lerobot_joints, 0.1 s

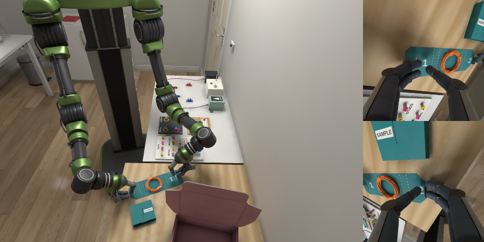R joints -10 35 54 60 -88 91, 642 25 787, -5 33 -94, 14 -93 -34, 8, tips 0 -13 146, 12 12 147, -12 12 147. L joints 20 21 81 62 -103 92, 598 255 809, 11 -34 -93, 14 -92 35, 8, tips 0 13 146, 12 -12 146, -12 -12 147. Torso joints 558. Base. Camera 1163 118 1692, -71 19 -68, 23 97 3
{"right_j1.pos": -10.3, "right_j2.pos": 35.5, "right_j3.pos": 53.9, "right_j4.pos": 59.8, "right_j5.pos": -88.1, "right_j6.pos": 90.5, "right_grip.pos": 6, "right_thumb_x.pos": 0.0, "right_thumb_y.pos": -13.0, "right_thumb_z.pos": 145.5, "right_index_x.pos": 11.5, "right_index_y.pos": 12.2, "right_index_z.pos": 146.7, "right_middle_x.pos": -11.5, "right_middle_y.pos": 12.0, "right_middle_z.pos": 146.7, "left_j1.pos": 20.1, "left_j2.pos": 20.8, "left_j3.pos": 80.7, "left_j4.pos": 62.4, "left_j5.pos": -102.9, "left_j6.pos": 92.2, "left_grip.pos": 6, "left_thumb_x.pos": 0.0, "left_thumb_y.pos": 13.1, "left_thumb_z.pos": 145.6, "left_index_x.pos": 11.5, "left_index_y.pos": -11.9, "left_index_z.pos": 146.5, "left_middle_x.pos": -11.5, "left_middle_y.pos": -11.7, "left_middle_z.pos": 146.6, "t1.pos": 557.9, "forward.pos": 0.0, "left.pos": 0.0, "turn_left.pos": 0.0}

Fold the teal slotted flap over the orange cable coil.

{"right_j1.pos": -13.7, "right_j2.pos": 35.2, "right_j3.pos": 57.7, "right_j4.pos": 49.7, "right_j5.pos": -87.8, "right_j6.pos": 95.7, "right_grip.pos": 7, "right_thumb_x.pos": 0.0, "right_thumb_y.pos": -13.1, "right_thumb_z.pos": 145.9, "right_index_x.pos": 11.5, "right_index_y.pos": 12.1, "right_index_z.pos": 147.0, "right_middle_x.pos": -11.5, "right_middle_y.pos": 11.7, "right_middle_z.pos": 146.2, "left_j1.pos": 23.4, "left_j2.pos": 25.3, "left_j3.pos": 71.9, "left_j4.pos": 64.4, "left_j5.pos": -106.2, "left_j6.pos": 89.3, "left_grip.pos": 6, "left_thumb_x.pos": 0.0, "left_thumb_y.pos": 13.2, "left_thumb_z.pos": 145.8, "left_index_x.pos": 11.5, "left_index_y.pos": -12.5, "left_index_z.pos": 146.9, "left_middle_x.pos": -11.5, "left_middle_y.pos": -12.2, "left_middle_z.pos": 147.0, "t1.pos": 557.9, "forward.pos": 0.1, "left.pos": -0.2, "turn_left.pos": 0.0}
